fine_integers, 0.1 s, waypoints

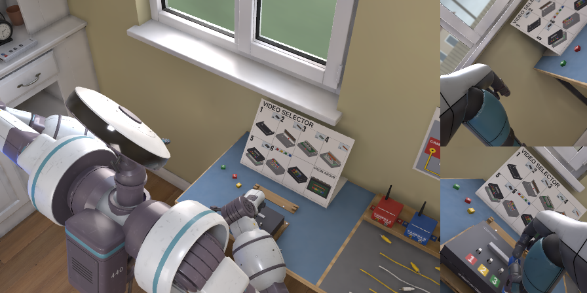R 534 -69 101, 21 -9 -97, 96 18 19, 2, tips 24 42 133, 27 73 135, 9 56 78. L 534 432 128, 43 18 -88, -89 27 -37, 81, tips 21 11 153, 21 -127 153, 9 -54 93. Base. Camera -398 -633 1549, 56 43 -71, 60 -80 -1
53429,-6927,10075,18776,22418,975,228,2421,4164,13284,2730,7292,13496,867,5572,7833,53353,43192,12807,-16468,20987,-1728,8124,2093,1101,15265,2128,-12740,15346,858,-5388,9309,0,0,0

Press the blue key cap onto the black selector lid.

53577,-8643,9691,21364,20227,373,0,2542,4944,12909,2817,6527,13120,866,5535,7902,53284,43151,12728,-16419,21036,-1746,8142,2090,1102,15293,2147,-12781,15335,860,-5390,9276,-34,-45,3
